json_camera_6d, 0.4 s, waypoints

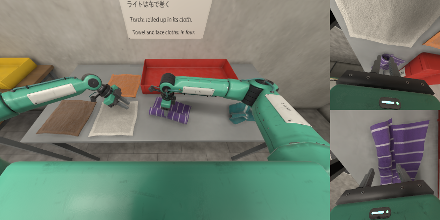R 13 -3 675, 0 57 82, 20 -80 56, 66. L -224 -29 648, 53 48 70, -1 -82 57, 24. Base. Head 0 55. Camera 627, 0 -57 -82
{"right": {"position": [0.013, -0.003, 0.675], "rotation": [-0.980, -0.163, 0.115, 0.199, -0.803, 0.561], "gripper": 0.066}, "left": {"position": [-0.224, -0.029, 0.648], "rotation": [-0.849, 0.308, 0.429, -0.011, -0.823, 0.568], "gripper": 0.024}, "base": [0.000, 0.000, 0.000], "head": [0.000, 0.960]}

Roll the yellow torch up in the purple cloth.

{"right": {"position": [0.012, 0.005, 0.684], "rotation": [-0.944, -0.268, 0.192, 0.330, -0.771, 0.544], "gripper": 0.066}, "left": {"position": [-0.224, -0.029, 0.648], "rotation": [-0.849, 0.308, 0.429, -0.011, -0.823, 0.568], "gripper": 0.024}, "base": [0.000, 0.000, 0.000], "head": [0.001, 0.959]}
